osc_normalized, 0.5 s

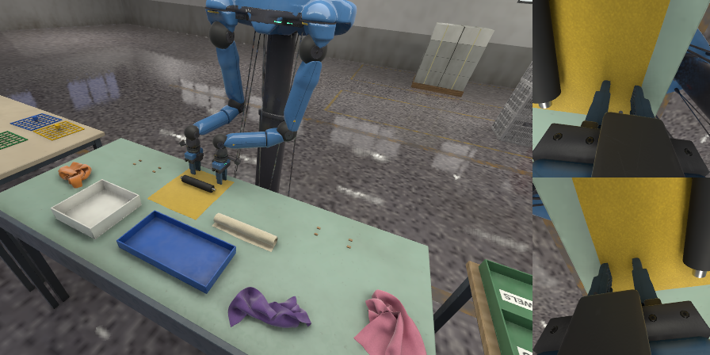R 284 -265 13, 0 0 -100, 100 0 0, 32. L 284 -98 13, 0 0 -100, -100 1 0, 32. Base. Camera 1198 520 824, -75 -31 -58, -42 90 8

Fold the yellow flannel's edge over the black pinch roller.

[0.020, 0.002, -0.008, -0.002, -0.006, 0.001, 0.51, 0.023, 0.001, 0.000, -0.003, 0.002, 0.000, 0.51, 0.000, 0.000, 0.000]
